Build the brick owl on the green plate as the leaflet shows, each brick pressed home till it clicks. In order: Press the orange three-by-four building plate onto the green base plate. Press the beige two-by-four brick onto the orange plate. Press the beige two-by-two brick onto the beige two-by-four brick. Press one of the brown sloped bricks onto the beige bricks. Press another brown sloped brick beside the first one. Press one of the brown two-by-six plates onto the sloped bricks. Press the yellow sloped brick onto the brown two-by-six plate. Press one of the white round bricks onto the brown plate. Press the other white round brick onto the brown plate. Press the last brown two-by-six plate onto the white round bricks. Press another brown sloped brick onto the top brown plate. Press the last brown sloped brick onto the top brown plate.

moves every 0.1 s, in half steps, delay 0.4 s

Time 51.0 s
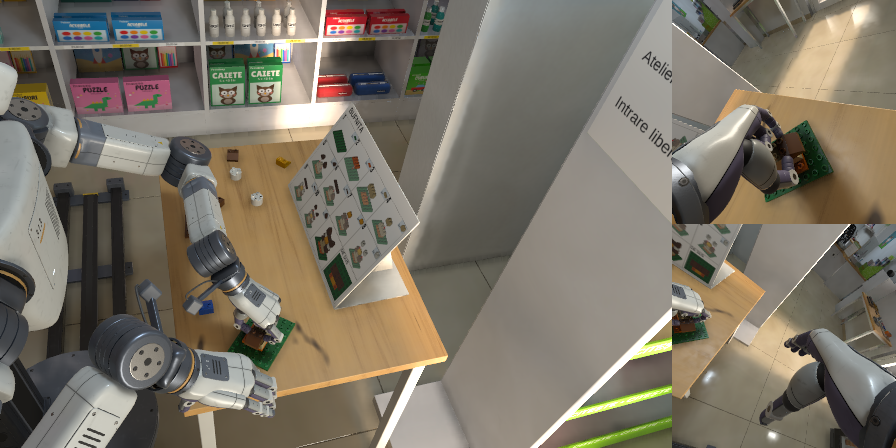C547 R487693338500600500597500525096t515488623i521606624m504606625r487607622l472604602e423674265 L493750399502600500407502538016t518475607i518433608m506455562r490457555l478458550e443713487

L500510500
L500512500
L500514500
hold
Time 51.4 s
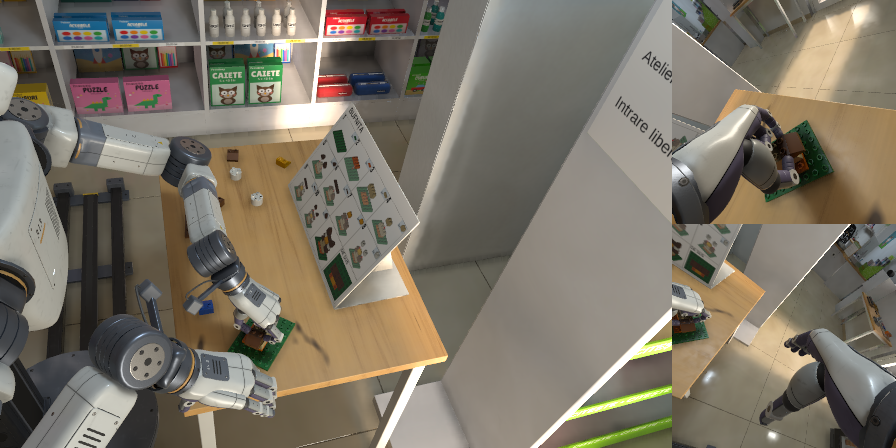C547 R487693338500600500597500525096t515488623i521606624m504606625r487607622l472604602e423674265 L493750399502600500407502538016t518475607i518433608m506455562r490457555l478458550e443713487

hold
L500508500
L500504500
L500502500
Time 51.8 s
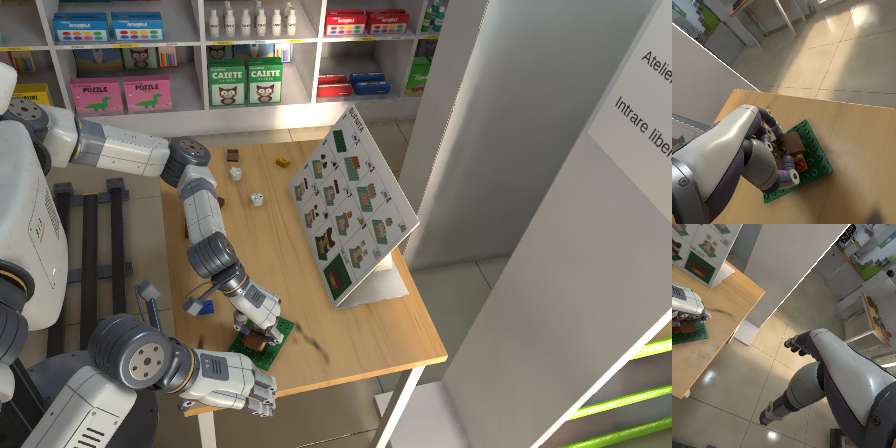C547 R487693338500600500597500525096t515488623i521606624m504606625r487607622l472604602e423674265 L493751399502600500407502538016t518475606i518433608m506455562r490457555l478458550e442713487

L500500500
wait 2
Lt500494498i500508497
Lt500500499i500501500
L500498500t500502500i500498500
Lt500505501i501496500
Li500496500
Lt500503500
